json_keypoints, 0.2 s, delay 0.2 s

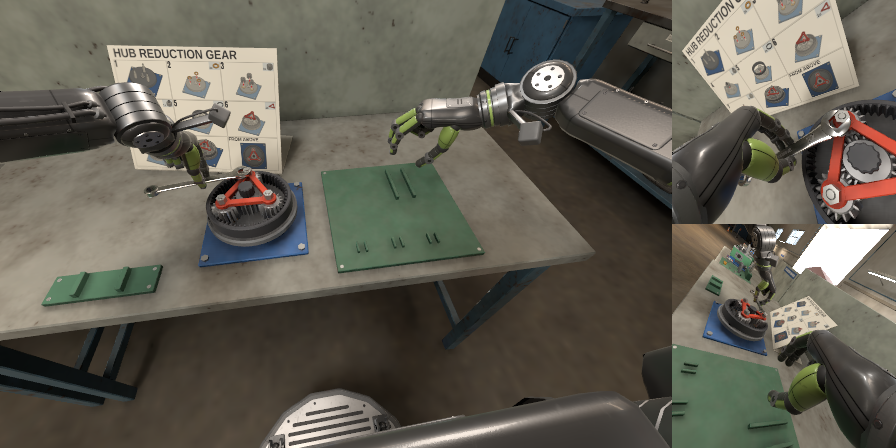R 518 -223 163, 17 37 -91, 38 83 41, 45, tips 15 17 125, 24 77 125, 7 77 125, -10 40 66, -21 39 59. L 580 201 105, 0 0 -100, -98 -18 0, 13, tips 15 -32 124, 24 -60 126, 6 -61 125, -10 -43 56, -22 -42 51. Base. Head -9 50. Camera 99 -13 484, 63 -10 -77, -16 -99 0
{"right": {"points": [497.8, -268.2, 272.9, 505.7, -250.4, 150.1, 530.2, -196.3, 176.8], "thumb": [14.9, 16.8, 124.6], "index": [23.7, 76.6, 125.4], "middle": [6.7, 77.2, 125.2], "ring": [-9.8, 40.1, 65.7], "little": [-21.2, 38.9, 59.4]}, "left": {"points": [580.3, 200.7, 224.8, 563.8, 197.9, 104.8, 596.4, 203.9, 104.8], "thumb": [15.2, -32.4, 124.2], "index": [23.7, -60.1, 125.7], "middle": [6.3, -61.0, 125.4], "ring": [-10.0, -43.1, 55.6], "little": [-22.1, -42.0, 50.8]}, "base": [0.0, 0.0, 0.000], "head": [-0.157, 0.874]}

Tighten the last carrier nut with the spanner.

{"right": {"points": [497.7, -268.2, 273.0, 505.5, -250.5, 150.1, 530.2, -196.1, 177.0], "thumb": [15.5, 16.5, 124.6], "index": [23.9, 77.2, 125.6], "ring": [-9.9, 40.2, 65.1], "little": [-20.9, 38.9, 59.4]}, "left": {"points": [582.9, 194.9, 224.4, 572.9, 193.2, 104.4, 592.6, 196.8, 104.4], "thumb": [16.2, -48.1, 118.7], "index": [22.7, -52.9, 124.0], "middle": [6.0, -55.1, 123.1], "ring": [-10.2, -43.3, 55.3], "little": [-21.5, -41.6, 50.8]}, "base": [0.1, 0.0, 0.000]}
